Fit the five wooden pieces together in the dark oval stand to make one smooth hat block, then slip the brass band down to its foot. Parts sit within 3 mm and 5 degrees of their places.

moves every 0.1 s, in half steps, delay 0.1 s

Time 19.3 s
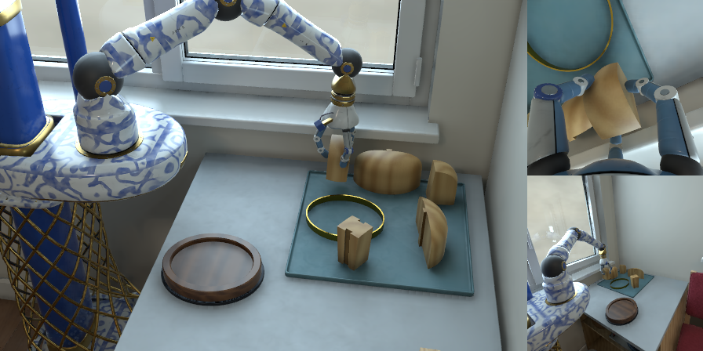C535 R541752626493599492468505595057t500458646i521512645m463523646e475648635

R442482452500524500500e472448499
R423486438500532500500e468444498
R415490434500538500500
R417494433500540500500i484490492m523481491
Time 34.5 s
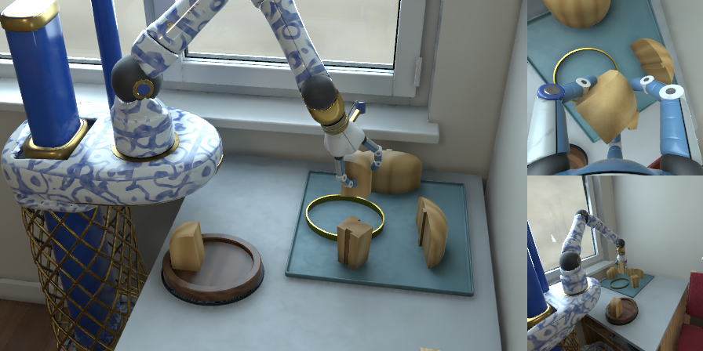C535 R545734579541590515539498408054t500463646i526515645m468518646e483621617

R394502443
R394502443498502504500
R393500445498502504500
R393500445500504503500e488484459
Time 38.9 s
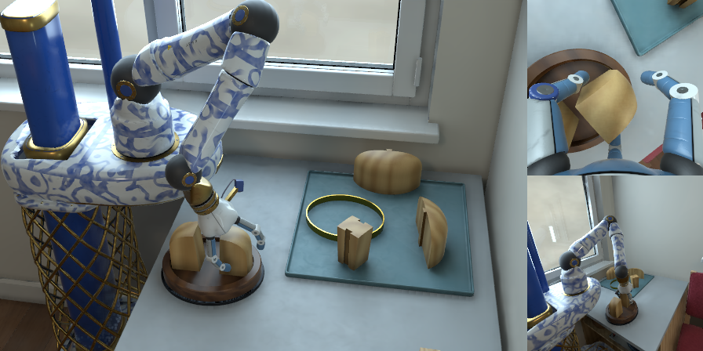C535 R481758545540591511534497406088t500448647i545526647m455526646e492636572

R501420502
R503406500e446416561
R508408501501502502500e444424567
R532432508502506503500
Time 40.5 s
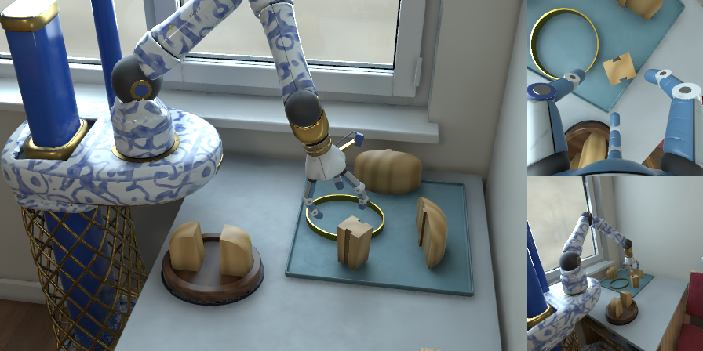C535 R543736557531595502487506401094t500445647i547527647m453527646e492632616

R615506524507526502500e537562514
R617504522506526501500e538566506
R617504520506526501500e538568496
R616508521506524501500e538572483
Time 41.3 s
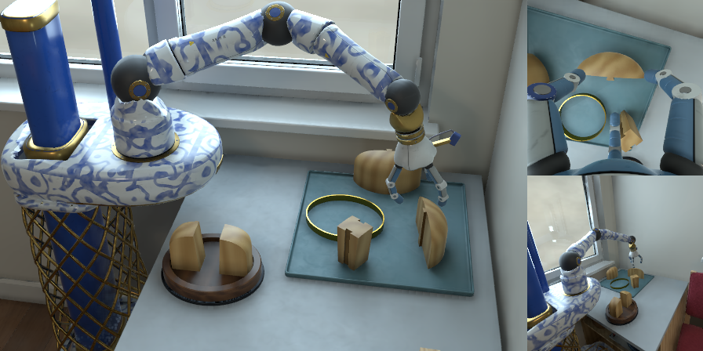C535 R590739567527596499454512412094t500445647i547527647m453527646e507662609

R537520504503504498500
R514512502
hold
R499500498499500498500
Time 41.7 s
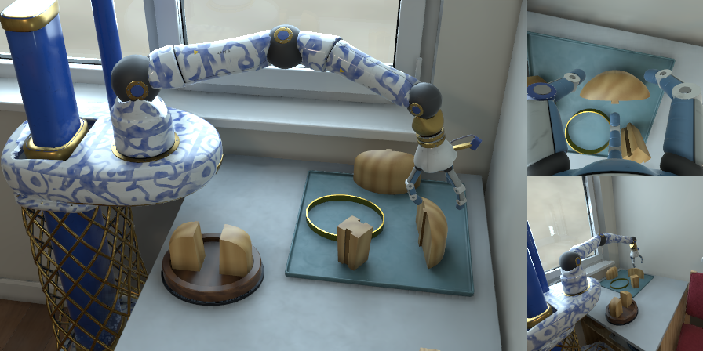C535 R597742568527596500451514414094t500445647i547527647m453527646e509666606

R499500498
R500502500
R502512499
R502526499
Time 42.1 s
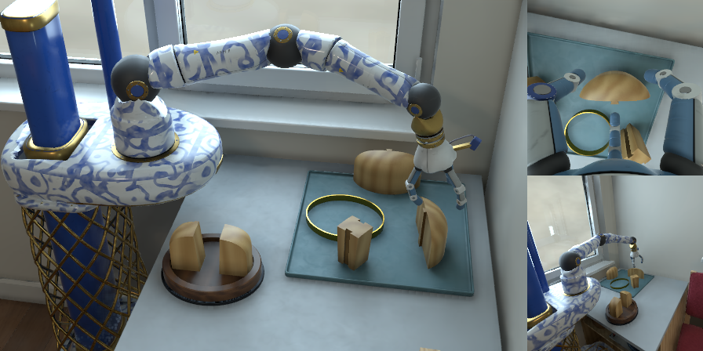C535 R597743568528596499451513414094t500445647i547527647m453527646e509667606

R500550500
R500568500499500498500
R499578498
R499576498
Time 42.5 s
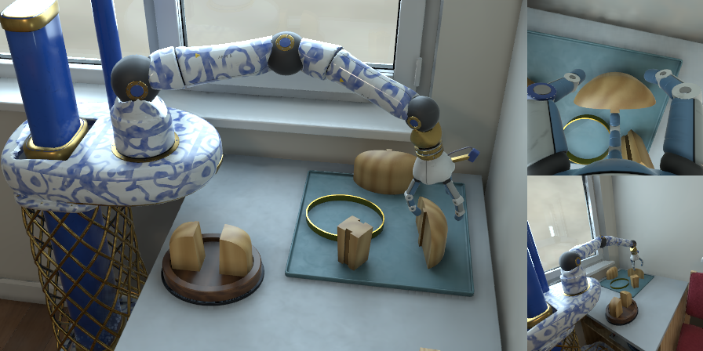C535 R597754568528596499451513414094t500445647i547527647m453527646e510673605

R500558500
R500536500
R500516500
hold
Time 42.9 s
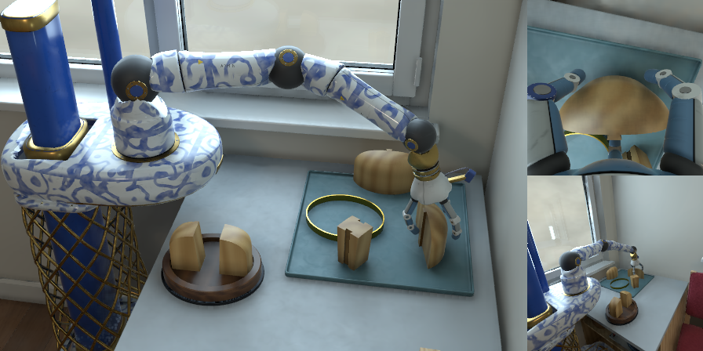C535 R597765568528596499451513414094t500445647i547527647m453527646e510679603

hold
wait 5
Rt500505500i495497500m505497500
Rt500511500i490495500m510494500
Rt500511500i490494500m511494500
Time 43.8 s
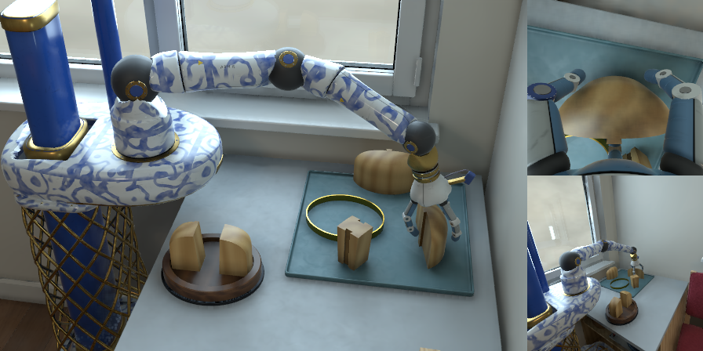C535 R597765568528596499451513414089t500447647i546526647m455526646e510679603

Rt500511500i490494500m500501500
Rt500500499i498499500m502499500
Rt500508498i489494498m513492498
Rt500515496i480489494m526484493
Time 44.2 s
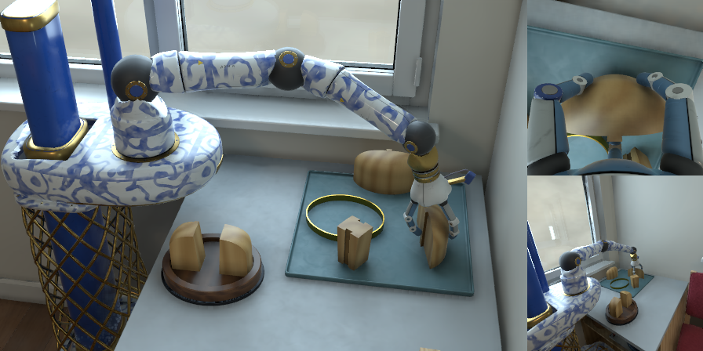C535 R597765568528596499451513414074t500456647i538521647m458524647e510679603

Rt500520495i475487491m529483490
Ri476490492m529483490
Ri478495494m529482490
R500492500t500515496i479497494e501500504
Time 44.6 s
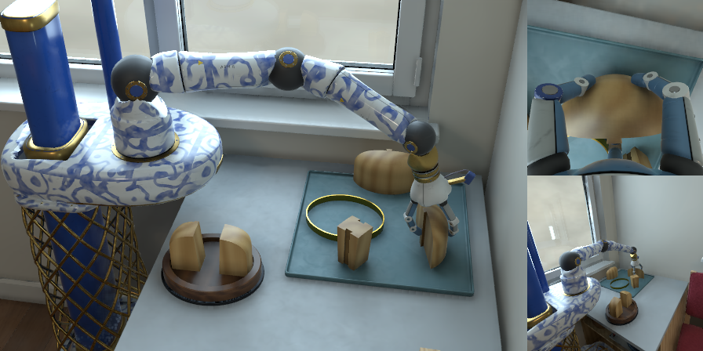C535 R597765568528596499451513414066t500460646i533515645m460523646e510679603

R500482500i479498494m527482491e497492510
R500458500i478498494m528482491e499476508
R500432500e496460511
R497408500e494446512
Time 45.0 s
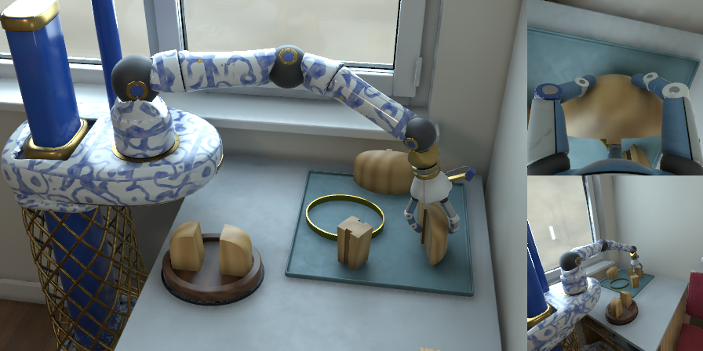C535 R597760568528596499451513414066t500461645i532516645m459523647e510674605

R497392500i479498494m529482490e493442511
R499392498
R500402500500500500500
R500420500
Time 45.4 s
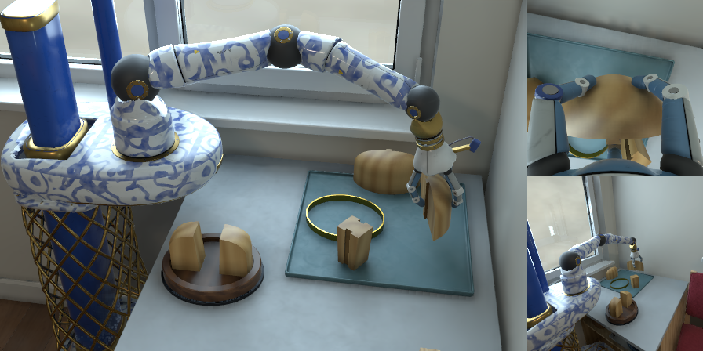C535 R597736568529596499451514414066t500461645i531518645m457522647e508663607

R497444500
R499470498
R500488500t499513497i480498494
hold
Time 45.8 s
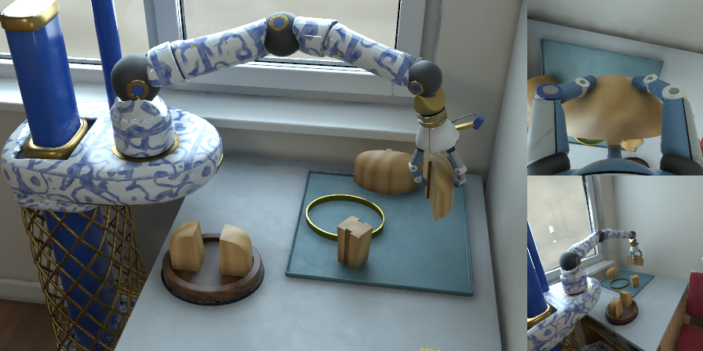C535 R597729568529596499451514414066t500461645i531518645m457522647e507659606

hold
B496500500
Rt499512497i482498495m531483490 B484500500
B471500500
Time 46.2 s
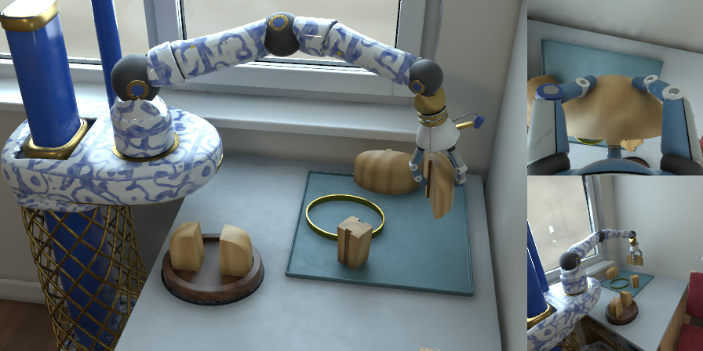C535 R596729568528596499451513414066t500462645i530519645m457522647e505659607

B467500501
B475500501
B488500500
Rt499511497i482499495m532484490
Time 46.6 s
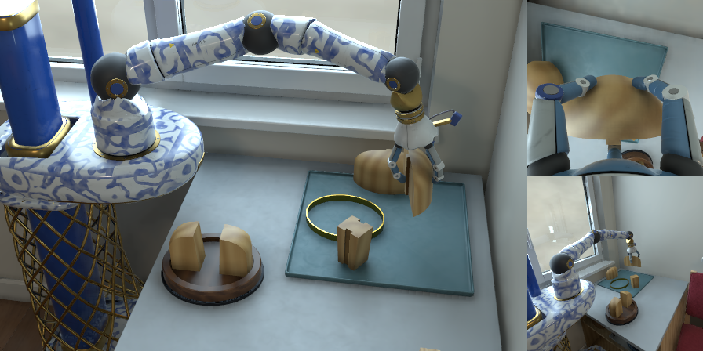C535 R584729571529596499451514414066t500462645i530519645m457523647e495659609

hold
hold
hold
Rt499510498i483500496
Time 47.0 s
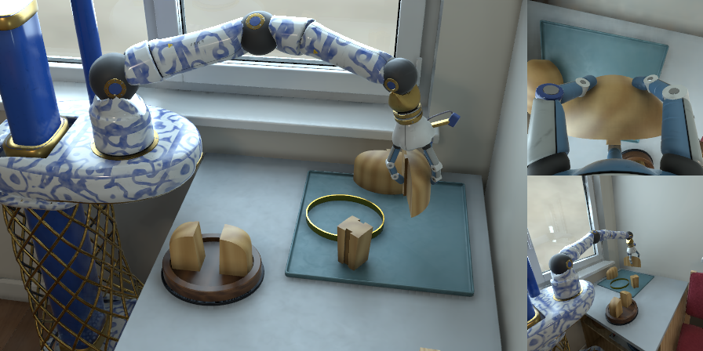C535 R584729570529596499451514414066t500462645i530519645m457523647e495659609

hold
hold
R487498500500496500500
R470498498500492500500t499510497i482500495m532483489
R442496497500484500500
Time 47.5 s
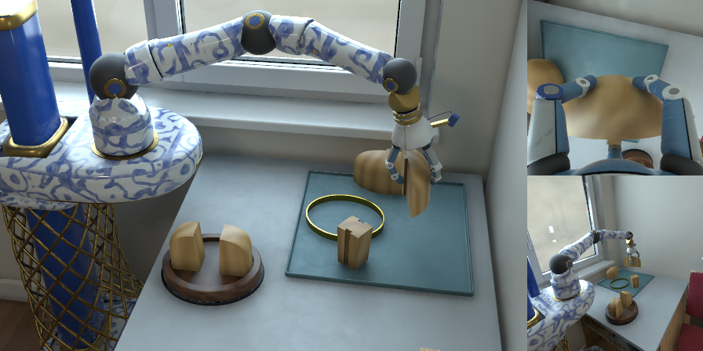C535 R583729570529596499453514413066t500462646i531519646m457523647e494657611

R419496497501476502500
R398496496500470503500e466432534
R388496497500466503500t499509498i481501495m531483490e463430527
R384496497500462503500e460430514
